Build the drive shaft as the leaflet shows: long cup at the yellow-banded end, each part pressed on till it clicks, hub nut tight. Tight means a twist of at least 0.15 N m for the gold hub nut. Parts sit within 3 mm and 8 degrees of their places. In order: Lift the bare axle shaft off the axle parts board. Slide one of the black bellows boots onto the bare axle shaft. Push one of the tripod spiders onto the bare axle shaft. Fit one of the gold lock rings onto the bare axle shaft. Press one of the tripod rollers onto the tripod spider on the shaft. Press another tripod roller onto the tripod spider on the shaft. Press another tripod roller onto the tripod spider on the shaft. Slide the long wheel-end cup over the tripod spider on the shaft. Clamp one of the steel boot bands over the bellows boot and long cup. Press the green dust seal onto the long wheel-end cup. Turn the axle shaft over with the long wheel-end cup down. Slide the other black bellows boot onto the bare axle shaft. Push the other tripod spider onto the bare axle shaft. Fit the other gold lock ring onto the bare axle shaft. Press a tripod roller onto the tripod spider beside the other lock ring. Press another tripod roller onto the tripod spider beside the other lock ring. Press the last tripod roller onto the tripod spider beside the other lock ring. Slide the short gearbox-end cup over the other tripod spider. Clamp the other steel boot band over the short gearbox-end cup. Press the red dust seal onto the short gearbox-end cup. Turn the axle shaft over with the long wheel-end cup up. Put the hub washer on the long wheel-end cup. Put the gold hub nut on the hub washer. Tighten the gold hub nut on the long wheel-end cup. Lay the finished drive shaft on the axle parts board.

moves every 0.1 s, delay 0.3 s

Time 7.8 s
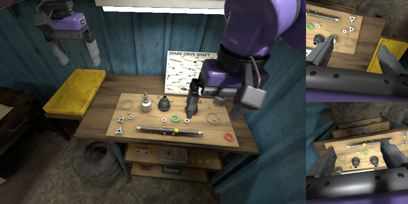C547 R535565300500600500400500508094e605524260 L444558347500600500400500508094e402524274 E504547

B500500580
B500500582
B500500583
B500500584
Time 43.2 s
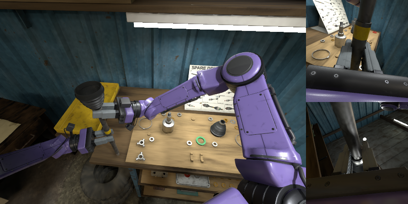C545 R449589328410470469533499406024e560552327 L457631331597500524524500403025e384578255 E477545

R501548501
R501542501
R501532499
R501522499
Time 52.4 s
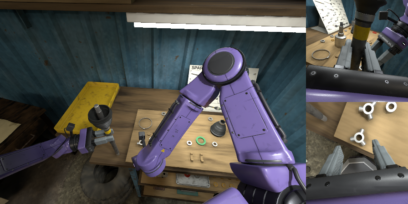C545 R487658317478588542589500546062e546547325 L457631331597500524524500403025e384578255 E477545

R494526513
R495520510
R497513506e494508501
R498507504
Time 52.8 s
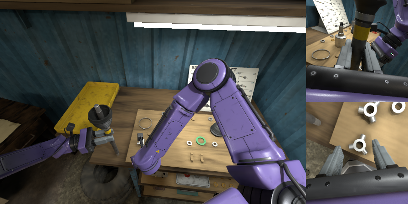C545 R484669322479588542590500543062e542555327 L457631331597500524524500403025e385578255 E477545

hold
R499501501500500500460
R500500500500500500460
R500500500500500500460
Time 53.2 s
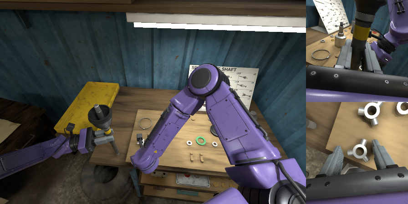C545 R483673325480588542590500543062e540559328 L457631331597500524524500403025e384578255 E477545

R500500500500500500490
R500500500500500500490
R500497500500500500490
R500491500
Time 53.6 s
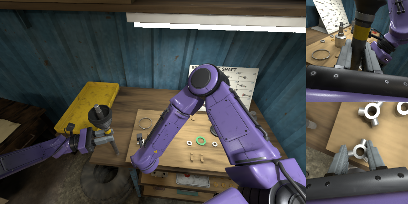C545 R483673325480588542590500543040e540559328 L457631331597500524524500403025e384578255 E477545

R502478499500501499500
R506467496499503497500
R519460486497509491500
R532457476496515485500
R537450470495520481500
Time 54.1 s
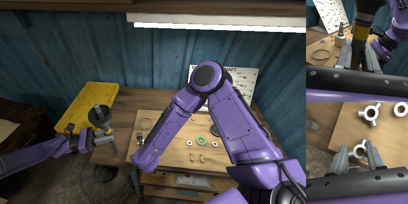C545 R484669324480588543591500542040e541557327 L457631331597500524524500403025e385578255 E477545

R532442469495522480500
R517433474496520483500
R502427481498516488500
R486425490500511494500
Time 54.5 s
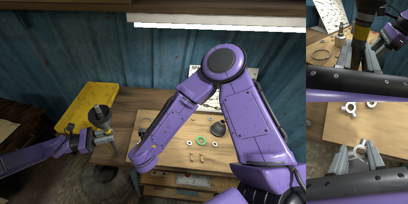C545 R494653317502592540596486526040e544544323 L457631331597500524524500403025e385578255 E477545

R475425497501507499500
R466426503502504502500e505471474
R461427507503502505500
R457429510504500507500
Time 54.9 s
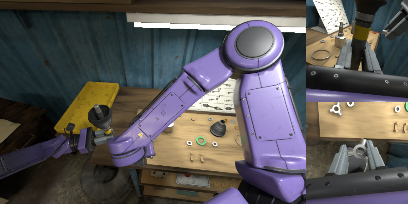C545 R494627311520591536596475509040e547531315 L457631331597500524524500403025e385578255 E477545

R455431512505499509500
R452432514505498511500
R451434515505497512500
R452441515505496512500
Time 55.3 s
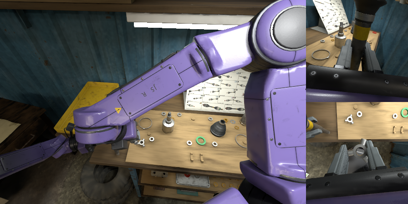C545 R480602313516591539598480506040e548522307 L457630331597500524524500403025e385578255 E477545

R455451515505496511500
R461473515
R469494514502498505500
R480506511
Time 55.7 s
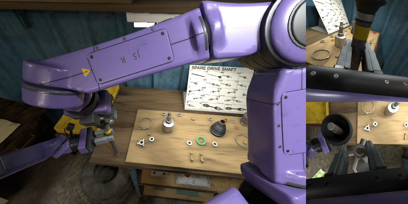C545 R465582317504590544599492508040e545517301 L457631331597500524524500403025e385578255 E477545

R488508508
hold
hold
hold
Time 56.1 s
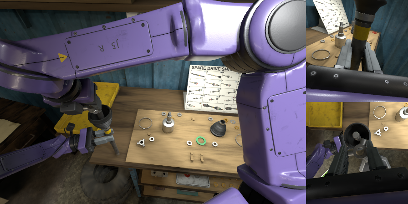C545 R453576322496588547599499511040e539518300 L457630331597499524524500403025e385578255 E477545

hold
R500501501
R500501503
R499501504
R499501506500500499500
R499502506
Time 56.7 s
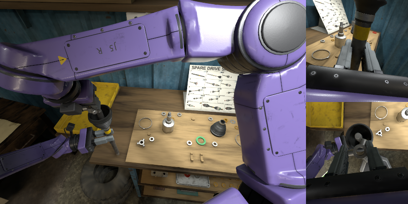C545 R452577323496588547599499511040e538519301 L457630331597500524524500403025e384578255 E477545

R499502507501501499500
R499502507
R499502507
R499502506
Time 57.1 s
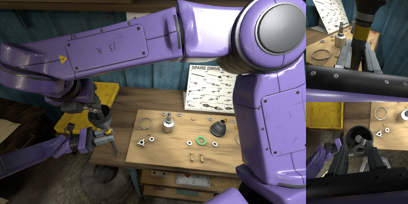C545 R452578324496588547599498511040e537520301 L457630331597500524524500403025e384578255 E477545

R499502506500499499500
R499501506
R498501507501500499500
R498501507
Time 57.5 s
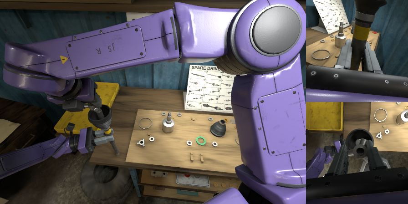C545 R452578327497588547599498510040e537520302 L457630331597500524524500403025e384578255 E477545

R499502507
R499502507
R499502507
R499502505500500499500
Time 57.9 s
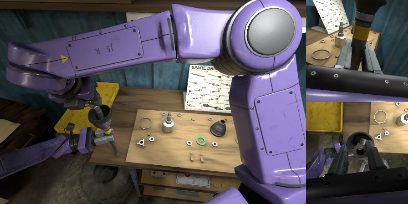C545 R451579329498588548599497510040e536521302 L457630331597500524524500403025e384578255 E477545

R499503503
R500504502
R500504501
R500504501
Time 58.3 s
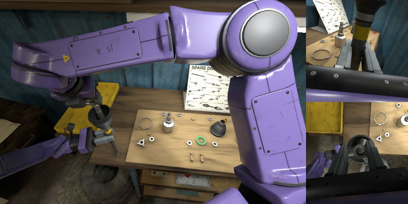C545 R451580331498588548599496510040e535521303 L457630331597500524524500403025e384578255 E477545

R500505501
R500506500
R500506500
R500507500
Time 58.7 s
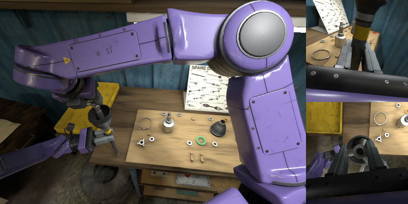C545 R451581332499588548599496510040e535522303 L457630331597500524524500403025e385578255 E477545

R500507500
R500507500
R500507500
R500507501
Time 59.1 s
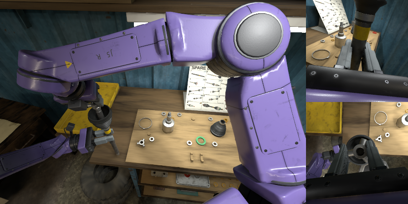C545 R451583332499588548599496510040e535523304 L457630331597500524524500403025e385578255 E477545

R500507501
R500507500
R500507500
R500506500
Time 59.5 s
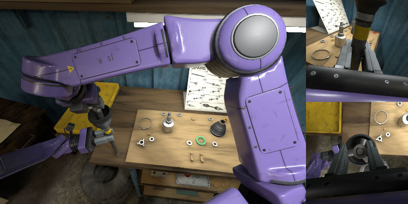C545 R451586331499588548599496510040e534523305 L457630331597500524524500403025e384578255 E477545

R500507500
R500509500
R500500501 L500500501500500500500
hold
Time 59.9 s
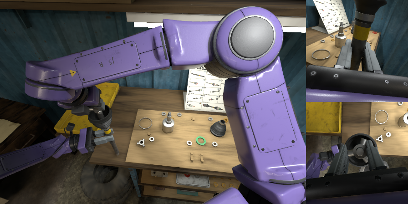C545 R451588332499587548599496510040e534524305 L457631331597500524524500403025e384578255 E477545

hold
hold
R500500499500500500500
hold
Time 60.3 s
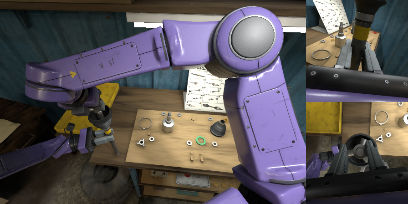C545 R451588332498587549599496510040e534524305 L457630331597500524524500403025e385578256 E477545

R500500500500500500516
hold
hold
hold
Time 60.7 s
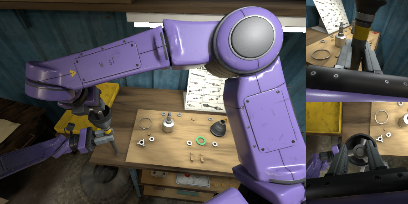C545 R451588332499587549599496510040e534524305 L457630331597500524524500403025e384578255 E477545

R500499499
R500496498
R500491495
R501480489500499500500
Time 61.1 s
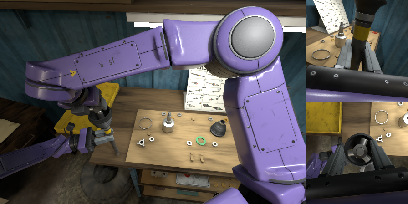C545 R451588332499587549599496510056e534524305 L457630331597500524524500403025e385578255 E477545

R503470485499497499488
R510466489498490498500
R519469497497482496500
R532479511495471495500
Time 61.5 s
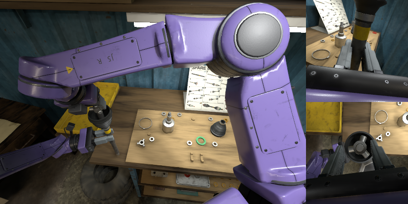C545 R451583329498587548599496511053e535523304 L457630331597500524524499403025e385578255 E477545

R542489523493464494500
R551502532493461494500
R556513535494462495500
R557524536494466496500
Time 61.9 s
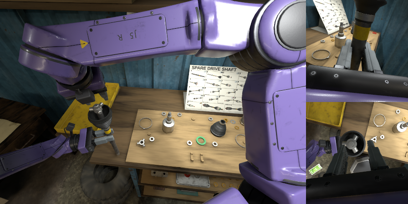C545 R459573329491590543593492535044e545520304 L457630331597499524524500403025e385578256 E477545

R556531536495471498500
R554538535496476499500
R553543535497480501500
R551547534498483501500
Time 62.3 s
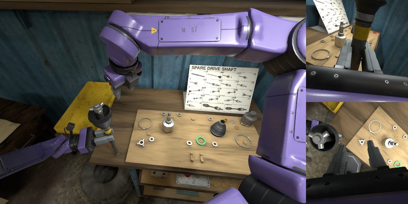C545 R478578341479593530568492573044e569528311 L457630331597500524524500403025e384578255 E477545

R550549533498486502500
R548551532499488503500
R546552532499490503500
R545553531500491503500
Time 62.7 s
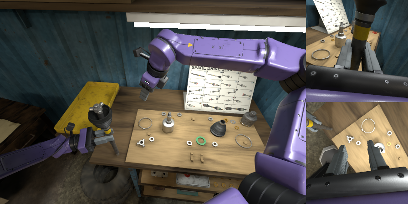C545 R496593353472594520548496587044e589542313 L457630331597500524524499403025e384578255 E477545

R544554531500492504500
R544556531500494504500
R543557531501495504500
R542558530501496504500
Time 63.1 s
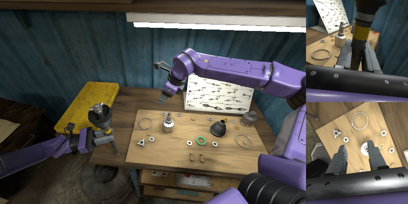C545 R511609363466593515538498592044e601555311 L457630331597500524524499403025e384578255 E477545

R541558529502496505500
R538557528502497505500
R532555525502497504500
R520550518
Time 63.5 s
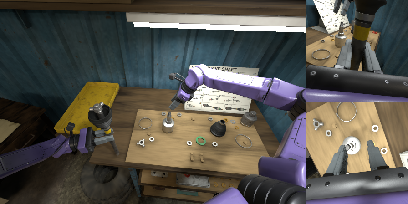C545 R526629374461591513531500595044e606565309 L457630331597500524524499403025e384578255 E477545

R509543511501499501500
R501531505
R498519502
R497508501
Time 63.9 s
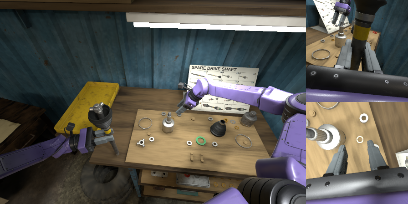C545 R538651383455589513527500596044e605571310 L457630331597500524524499403025e384578255 E477545

hold
hold
hold
R498502500
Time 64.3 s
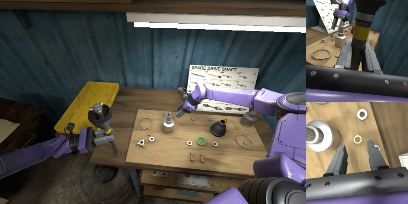C545 R538658384455588513527500596044e603573313 L457630331597500524524499403025e385578255 E477545

R496507501
R491516502
R487524504
R484529504500500501500
R484530504
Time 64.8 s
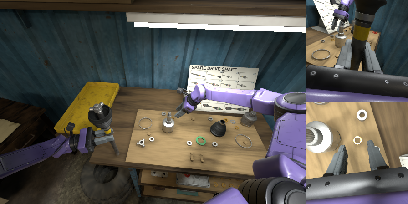C545 R537659385455588513527500596044e602573314 L457630331597500524524500403025e385578255 E477545

R487525503
R490519503500501500500
R494511502
R497507501
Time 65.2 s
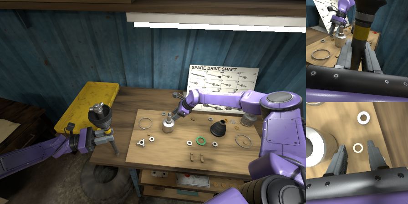C545 R532669386455588512527500596044e597577318 L457630331597500524524499403025e385578255 E477545

R499503500
R500501500500500500460
R500500500500500500460
R500500500500500500461
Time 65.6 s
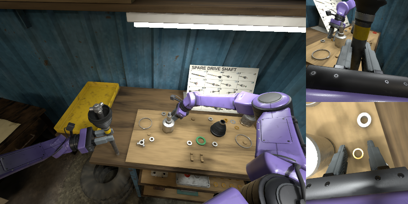C545 R530673387455588513528500596044e593579321 L457630331597500524524499403025e385578255 E477545

hold
hold
R500496500
R500491500
R499479501
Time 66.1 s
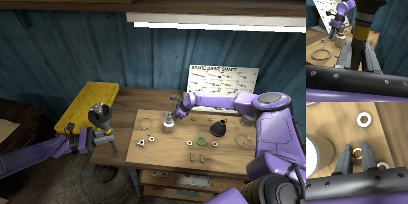C545 R530673387455588513528500596022e593579321 L457630331597500524524500403025e385578255 E477545

R497466501501501499500
R491452505504503498500
R485442508508506496500
R478435512511508494500
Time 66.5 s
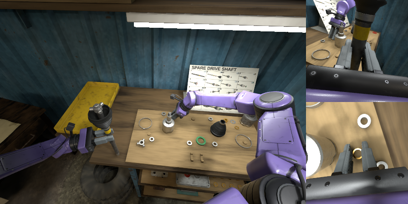C545 R530672387455588513528500596022e594578320 L457630331597500524524499403025e385578255 E477545

R473431514513510493500
R469429511514511493500
R467429506514512493500
R466430498513513494500
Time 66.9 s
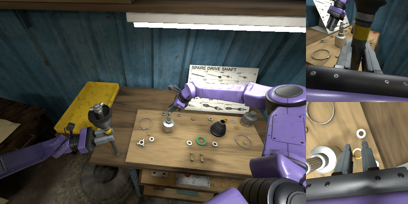C545 R525652389459588523533491594022e596568318 L457630331597500524524500403025e384578255 E477545

R464432491512513495500
R462436482510513497500
R460440474508513499500
R460444466506512500500
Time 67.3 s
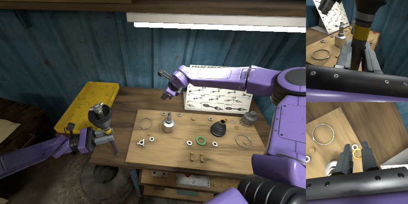C545 R514627392471586542544473586022e592555318 L457630331597500524524500403025e385578255 E477545

R460448460504512501500
R459453454502511503500
R459458449499511505500
R459463445497510506500
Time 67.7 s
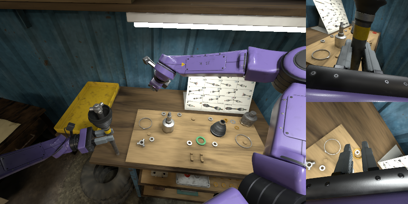C545 R501605384481581555556463574022e584541316 L457630331597500524524500403025e385578255 E477545

R460466442494509507500
R460469439492508508500
R460472436490508509500
R461474434488508510500
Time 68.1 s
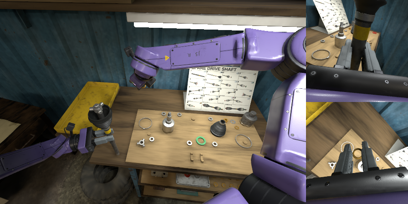C545 R486589367485580558568466565022e574530312 L457630331597499524524500403025e385578255 E477545

R461477434486508510500
R462481440486507510500e475490493
R464488450487505509500e475493495
R469499469490503506500e477499500
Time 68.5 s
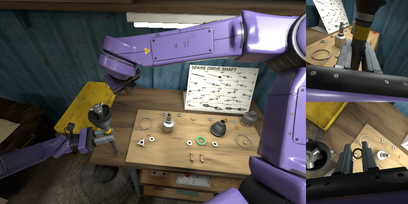C545 R472579345482584552577479560022e565524308 L457630331597500524524500403025e385578255 E477545

R475508488494501504500
R483511501
R489509505
hold
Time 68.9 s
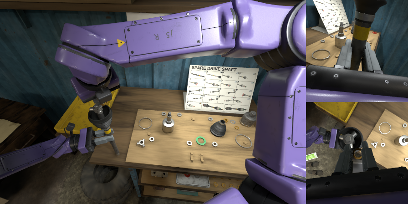C545 R461574327477588542582495556022e556521306 L457631331597499524524500403025e385578255 E477545

hold
hold
hold
hold
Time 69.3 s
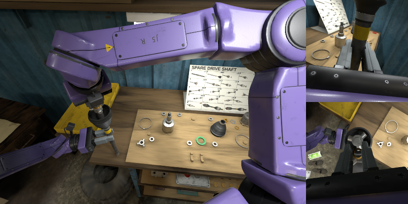C545 R455577326475589539583499556022e552522308 L457630331597500524524499403025e385578255 E477545

R500500501
R499501501
R498502503
R497502504
R497503505
R497503505
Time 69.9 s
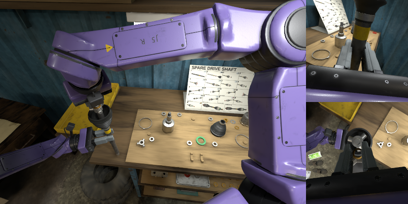C545 R455577327475589539583499556022e552522308 L457630331597500524524500403025e385578255 E477545

R497503506
R496503506
R496503506
R496503505
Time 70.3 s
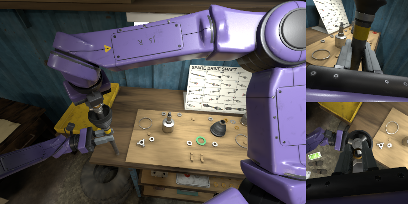C545 R454578328475589539583499556022e551523308 L457630331597500524524500403025e385578255 E477545

R497503505
R497503505
R497503505
R497504504
